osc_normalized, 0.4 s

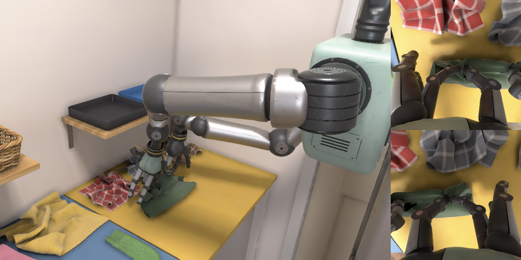R 615 -72 869, 12 0 -99, -1 -100 0, 0, tips 0 -20 145, 23 84 143, 0 -3 144, -23 78 145. L 612 70 867, 13 -2 -99, 3 -100 2, 0, tips 0 21 144, 23 -78 145, 0 4 143, -23 -84 143. Base. Camera -24 854 1549, 47 -79 -41, -84 -54 8

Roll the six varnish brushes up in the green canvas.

[-0.109, 0.028, 0.107, 0.003, -0.033, 0.002, 1.00, 0.000, 0.000, 0.000, 0.000, 0.000, 0.000, 0.000, 0.000, 0.000, 0.000, 0.000, 0.000, -0.105, -0.014, 0.102, 0.009, -0.025, -0.003, 1.00, 0.000, 0.000, 0.000, 0.000, 0.000, 0.000, 0.000, 0.000, 0.000, 0.000, 0.000, 0.000, 0.000, 0.000, 0.000]
